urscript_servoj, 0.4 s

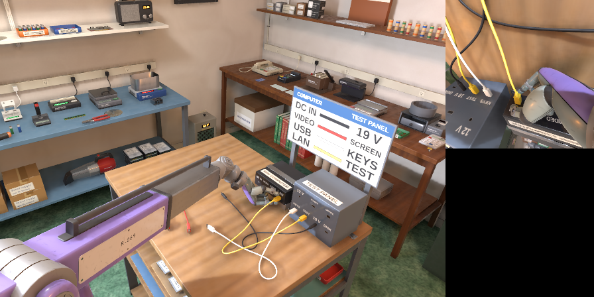R joints -28 76 268 -57 -64 -88, 835 204 58, 76 -65 2, 4 2 -100, 8, tips 16 30 121, 16 72 123, 7 33 75, -8 29 70, -18 30 61. Torso joints 702. Base. Camera 124 -470 825, 49 71 -50, 83 -56 2
servoj([-0.4936, 1.3214, 0.268, -0.9877, -1.1101, -1.5429])
rq_move(233)
set_thumb([0.016, 0.030, 0.121])
set_index([0.016, 0.072, 0.123])
set_middle([0.007, 0.033, 0.075])
set_ring([-0.008, 0.029, 0.070])
set_little([-0.018, 0.030, 0.061])
set_torso([0.702])
set_base([0.000, 0.000, 0.0000])

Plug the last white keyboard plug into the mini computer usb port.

servoj([-0.5058, 1.3196, 0.263, -0.9888, -1.1186, -1.5339])
rq_move(230)
set_thumb([0.016, 0.028, 0.121])
set_index([0.015, 0.068, 0.123])
set_middle([0.007, 0.036, 0.083])
set_ring([-0.008, 0.030, 0.076])
set_little([-0.018, 0.032, 0.068])
set_base([0.000, 0.000, 0.0001])
